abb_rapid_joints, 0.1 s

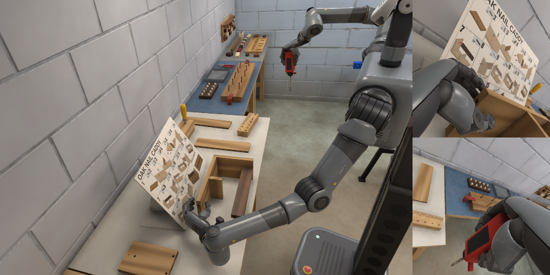R joints 78 116 -65 123 -94 68 -128, 471 -334 372, 0 -1 -100, 94 -34 0, 33, tips 1 23 121, 26 69 124, 6 76 126, -15 75 121. L joints 14 27 46 56 93 -80 -13, 545 473 90, 34 -92 -17, -94 -33 -8, 40, tips 17 -19 124, 26 -75 125, 6 -75 125, -15 -76 121. Torso joints 759. Base. Camera 92 1047 892, 46 -68 -57, -85 -51 -8
T_ROB_R: MoveAbsJ [78.4,116.1,-65.3,122.9,-94.3,68.2,-128.2], vmax, fine, tool0;
T_ROB_R: g_MoveTo 33.0;
T_ROB_R: Set_thumb [0.8,23.2,120.8];
T_ROB_R: Set_index [25.6,69.1,123.6];
T_ROB_R: Set_middle [5.6,76.2,125.6];
T_ROB_R: Set_ring [-15.1,75.2,121.4];
T_ROB_L: MoveAbsJ [14.4,26.6,46.5,56.0,93.2,-80.4,-13.5], vmax, fine, tool0;
T_ROB_L: g_MoveTo 40.1;
T_ROB_L: Set_thumb [16.9,-18.6,123.7];
T_ROB_L: Set_index [26.1,-75.1,124.7];
T_ROB_L: Set_middle [5.6,-75.3,124.5];
T_ROB_L: Set_ring [-15.2,-75.8,121.2];
Set_torso [759.5];
Set_base [0.0,0.0,0.0];

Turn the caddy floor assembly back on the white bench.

T_ROB_R: MoveAbsJ [78.5,116.1,-65.2,122.9,-94.3,68.4,-128.2], vmax, fine, tool0;
T_ROB_R: g_MoveTo 18.3;
T_ROB_R: Set_thumb [17.1,71.9,98.2];
T_ROB_R: Set_index [23.7,49.6,116.8];
T_ROB_R: Set_middle [5.6,52.9,118.4];
T_ROB_R: Set_ring [-14.1,67.4,120.1];
T_ROB_L: MoveAbsJ [14.1,25.5,46.1,57.3,93.0,-79.8,-13.1], vmax, fine, tool0;
T_ROB_L: g_MoveTo 39.7;
T_ROB_L: Set_thumb [16.9,-18.8,123.8];
T_ROB_L: Set_index [25.9,-75.2,124.7];
T_ROB_L: Set_middle [5.6,-74.6,124.7];
T_ROB_L: Set_ring [-15.5,-75.7,121.2];
